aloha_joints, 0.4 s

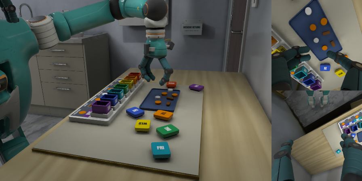R joints 153 54 -77 99 131 -101 -6, 370 -36 307, 0 0 -100, 0 100 0, 126, tips 0 -75 146, 12 74 147, -12 74 147. L joints 106 102 -77 104 -76 86 16, 464 422 78, 0 -1 -100, 98 -19 0, 40, tips 0 34 133, 12 -24 131, -12 -22 130. Torso joints 383. Base. Camera 923 -162 310, -65 69 -33, 73 68 -3
[1.853, 1.784, -1.347, 1.821, -1.318, 1.506, 0.274, 0.32, 0.000, 0.034, 0.133, 0.012, -0.024, 0.131, -0.012, -0.022, 0.130, 2.674, 0.941, -1.347, 1.726, 2.293, -1.768, -0.108, 1.00, 0.000, -0.075, 0.146, 0.012, 0.074, 0.147, -0.012, 0.074, 0.147, 0.383, 0.000, 0.000, 0.000]

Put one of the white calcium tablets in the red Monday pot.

[1.832, 1.771, -1.479, 1.813, -1.364, 1.368, 0.204, 0.22, 0.000, 0.024, 0.130, 0.012, -0.021, 0.131, -0.012, -0.019, 0.131, 2.671, 0.941, -1.348, 1.728, 2.292, -1.766, -0.108, 1.00, 0.000, -0.075, 0.146, 0.012, 0.074, 0.147, -0.012, 0.074, 0.147, 0.384, 0.000, 0.000, 0.000]
